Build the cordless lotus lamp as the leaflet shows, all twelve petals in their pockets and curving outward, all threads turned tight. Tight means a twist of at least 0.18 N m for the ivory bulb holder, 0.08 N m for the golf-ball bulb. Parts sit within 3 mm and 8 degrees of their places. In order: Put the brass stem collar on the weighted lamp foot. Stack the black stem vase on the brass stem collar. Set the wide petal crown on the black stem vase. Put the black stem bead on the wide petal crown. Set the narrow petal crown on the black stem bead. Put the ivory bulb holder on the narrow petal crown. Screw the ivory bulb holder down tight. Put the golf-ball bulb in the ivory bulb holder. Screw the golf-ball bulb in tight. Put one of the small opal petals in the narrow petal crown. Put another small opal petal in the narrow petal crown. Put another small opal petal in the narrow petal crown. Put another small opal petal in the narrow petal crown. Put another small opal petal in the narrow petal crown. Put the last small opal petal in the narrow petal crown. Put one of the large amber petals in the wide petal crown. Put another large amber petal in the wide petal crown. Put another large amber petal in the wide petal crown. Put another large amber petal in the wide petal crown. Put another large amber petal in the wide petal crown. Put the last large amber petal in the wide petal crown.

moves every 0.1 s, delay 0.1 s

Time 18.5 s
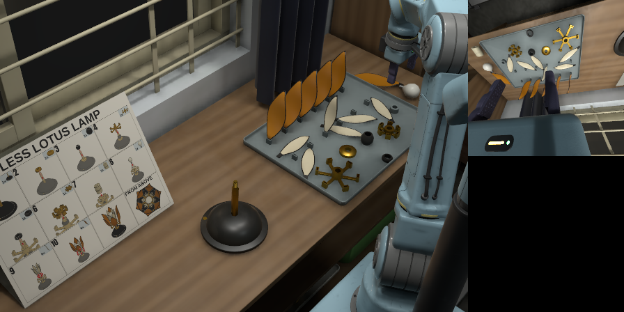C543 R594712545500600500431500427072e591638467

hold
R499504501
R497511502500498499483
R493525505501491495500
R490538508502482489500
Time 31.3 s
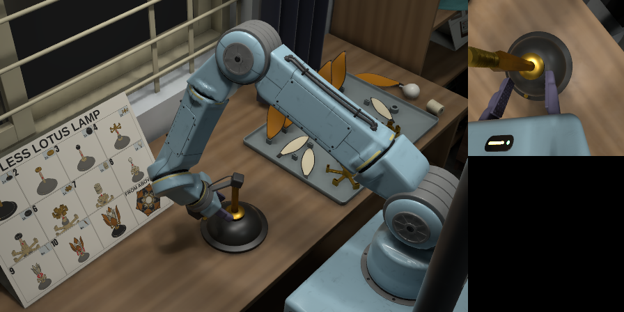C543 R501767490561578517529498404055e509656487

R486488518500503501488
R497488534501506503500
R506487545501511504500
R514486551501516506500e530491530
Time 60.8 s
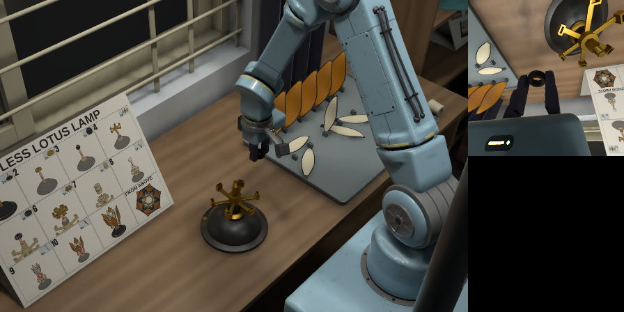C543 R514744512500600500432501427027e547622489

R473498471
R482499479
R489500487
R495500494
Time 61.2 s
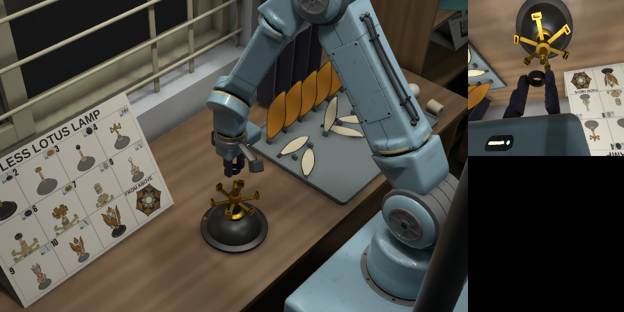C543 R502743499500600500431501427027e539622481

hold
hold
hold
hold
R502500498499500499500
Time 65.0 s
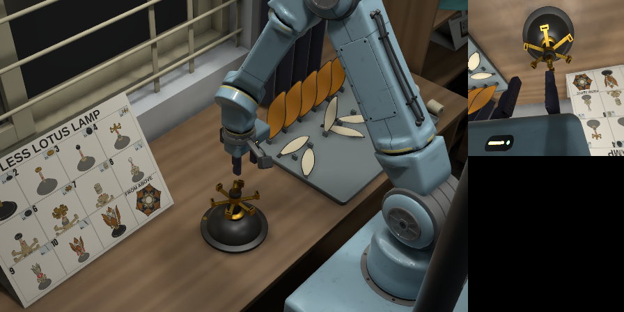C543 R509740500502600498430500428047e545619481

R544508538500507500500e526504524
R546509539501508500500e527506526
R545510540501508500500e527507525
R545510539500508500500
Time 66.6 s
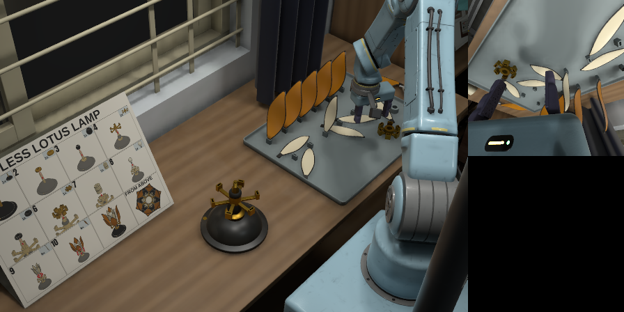C543 R588759568500600499406500467071e594643520

R535518531500505500500
R526519523500503500500
R518519515
R508516507
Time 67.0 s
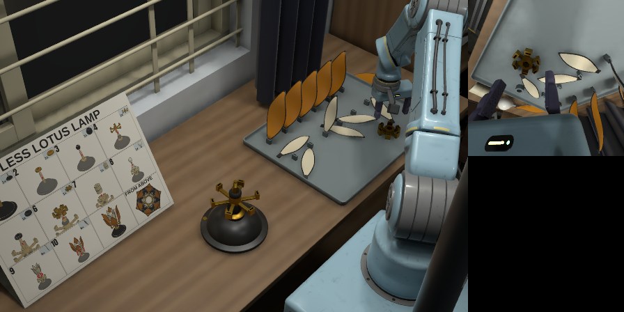C543 R603767581500600499403499474071e603656527

R502512501
R499507500
hold
R500500500
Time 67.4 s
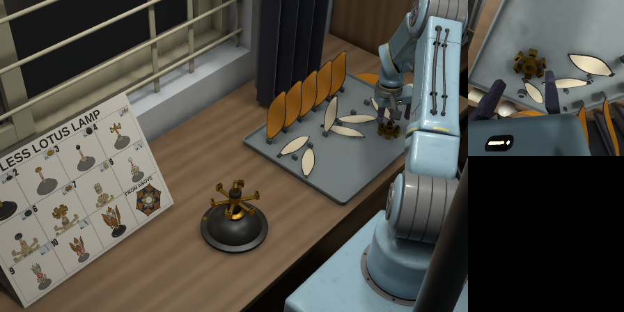C543 R605773583500600499403500475071e604661529

hold
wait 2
R500504500
R500508500
R499514500
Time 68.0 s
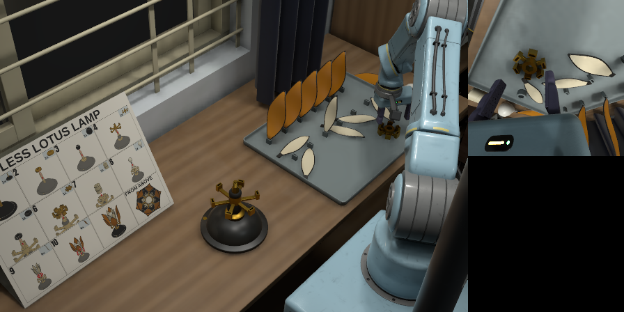C543 R605774583500600500403500475071e604662529

R499517500
R500517500
R500514500
R500509500
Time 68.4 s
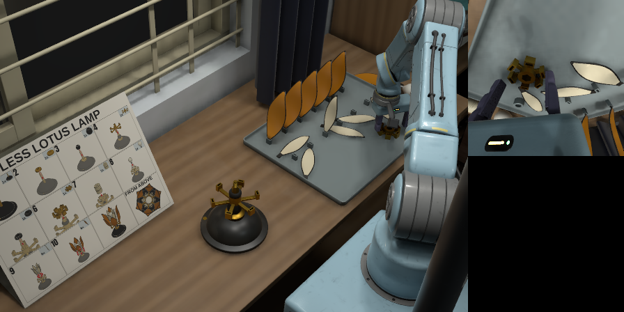C543 R604780583500600499403500475071e604667531

R500506500
hold
hold
R500500500500500500495
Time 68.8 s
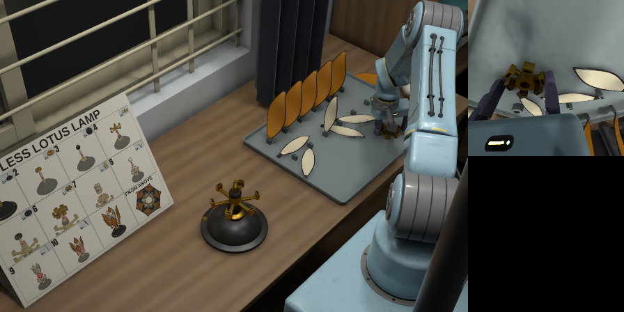C543 R604783583500600499403500475071e604669532

hold
hold
hold
R501499500500500500460
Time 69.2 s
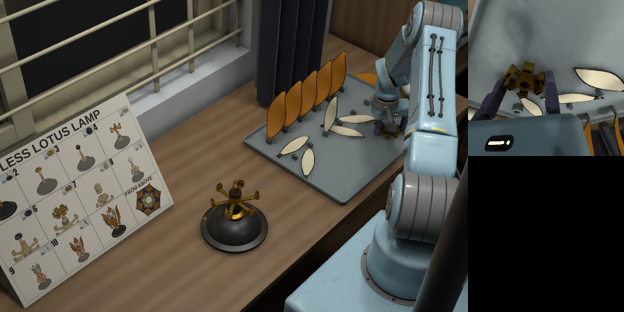C543 R604783583500600499403500475066e604669532

R501500500500500500460
R501500501500500500460
R500500501500500500490
R500500500500500500490
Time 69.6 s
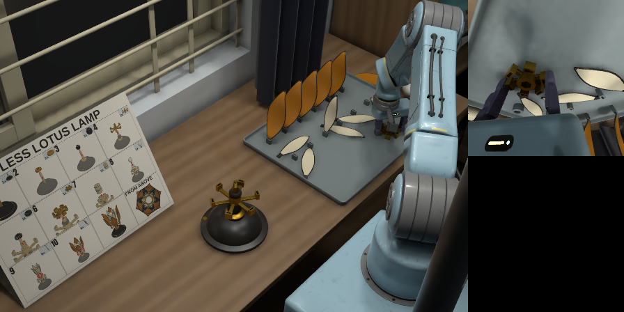C543 R605783583500600499403500475061e604669532

R500500499500500500490
hold
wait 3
R500492500
R499483500e502487495
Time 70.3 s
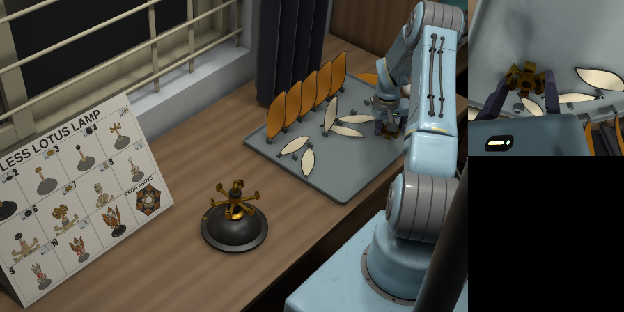C543 R605783583500600499403500475061e604669532

R493475498e498480493
R484472494500501500500e490474491
R469472489500503500500e479471491
R457475483500505499500e470471491
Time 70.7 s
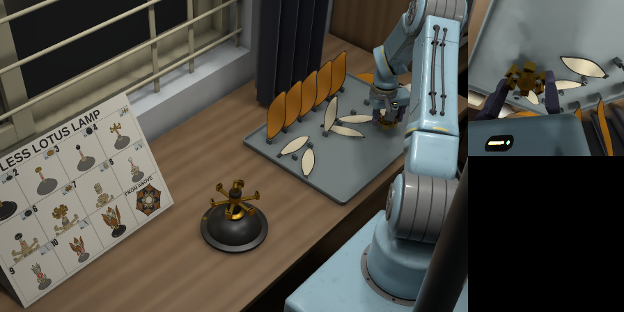C543 R600772581500600500403500476061e603660529

R449478479500506499500e464471489
R446479476500507500500e462472487
R447480474499507500500
R446481472499507500500
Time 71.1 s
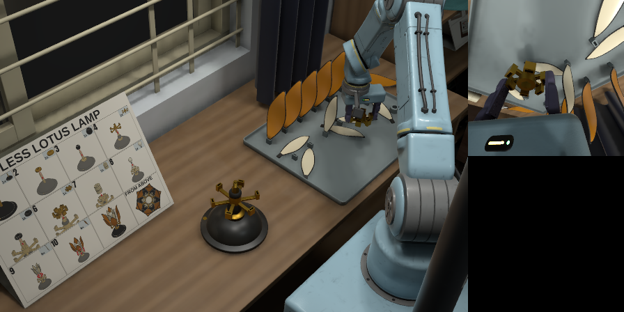C543 R577762571500600500401500486061e588648524

R448482471500507500500
R449483470500508500500
R449484468500508500500
R450485467500507500500
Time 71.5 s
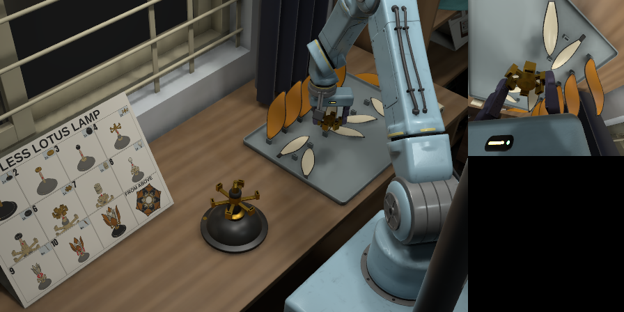C543 R554755558500600500400500498061e571638515

R451485465500507500500
R453486464499508500500
R453487462499508500500
R454488460500507500500
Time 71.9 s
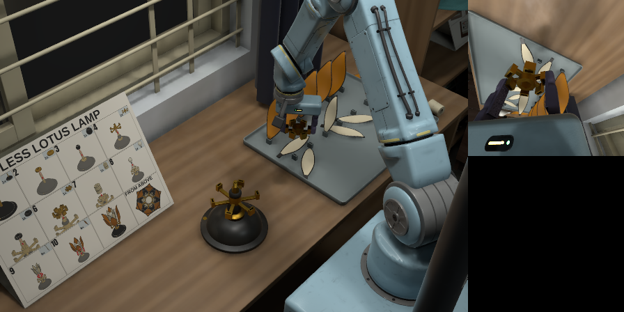C543 R533748542500600500401500510061e555630504

R455489458500507500500
R458491457500507500500
R460493456500507500500
R462494455500507500500
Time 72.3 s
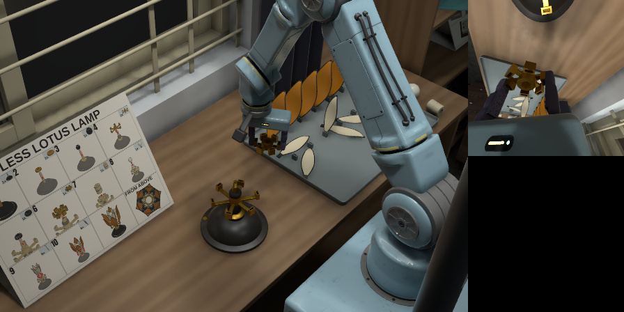C543 R514744524500600500402500521061e542625490

R469496461500505500500
R477498469
R485500478499501500500
R491500486
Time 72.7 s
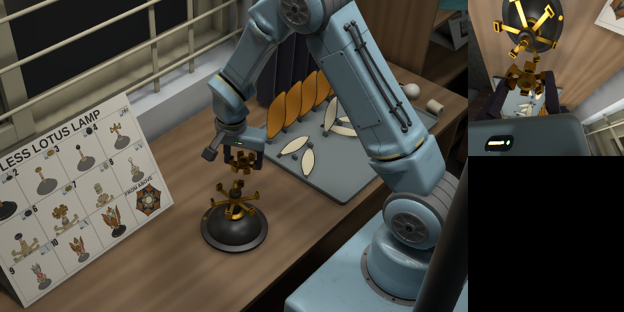C543 R501743508500600501404500527061e533623477

R496500494
hold
hold
hold
hold
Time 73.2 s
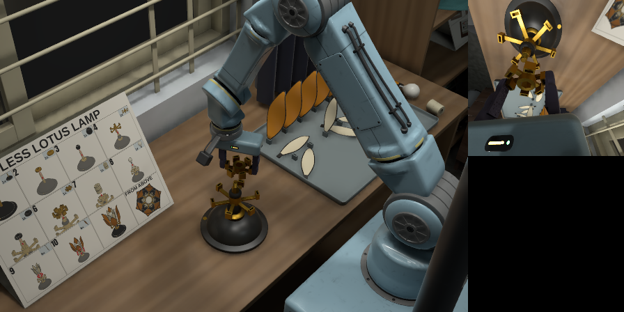C543 R500743505500600500404500528061e532623475

R499500496
R498500492
R496501488
R496503486
R497506490501500500500
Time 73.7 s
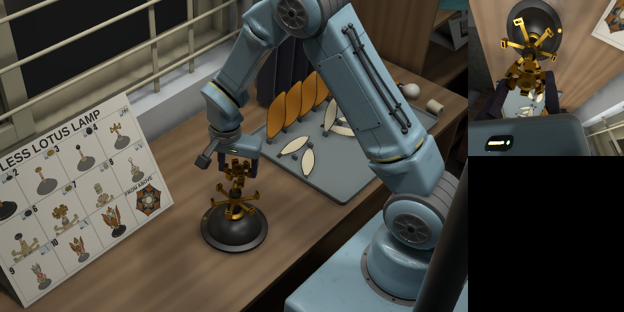C543 R499743502500600500404500528061e531623473

R498510495
R499514498
R500515499
R500513500
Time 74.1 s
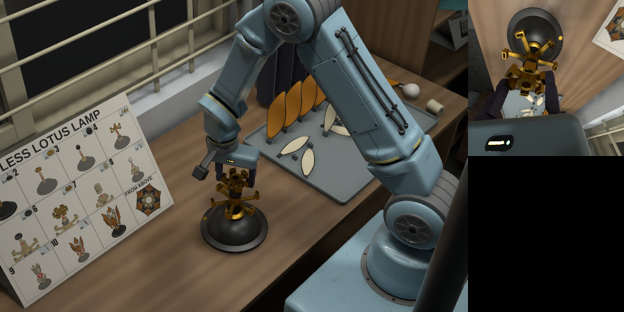C543 R498747499500600501404500528061e528625473

R500511500
R500507500
R500504500
hold
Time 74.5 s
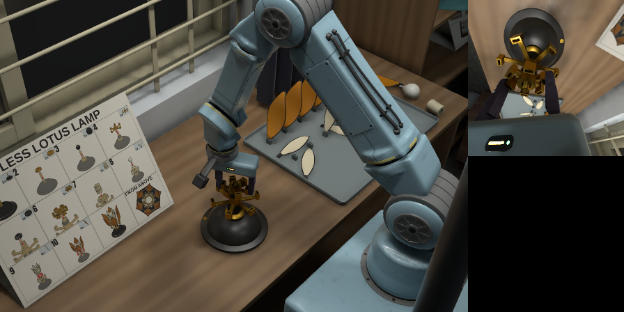C543 R498752499500600501404500527061e525628475

hold
hold
R500500500500500500510
R499500500
R498500500
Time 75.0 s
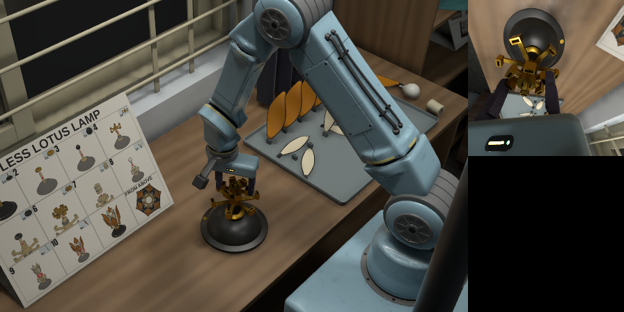C543 R498753499500600501404500528062e525629475

hold
R499500501
hold
R500500500
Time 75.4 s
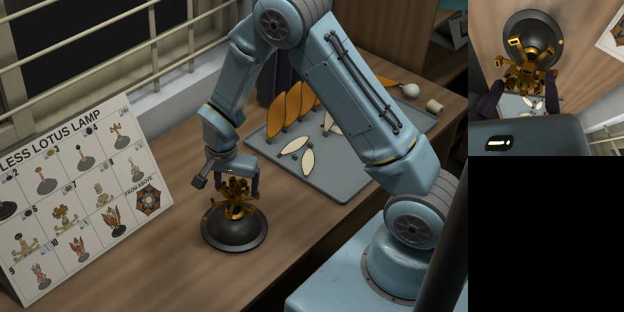C543 R497753499500600501404500528071e524629475

hold
R500499500
R500492500
R500484500
R502475501e517484494
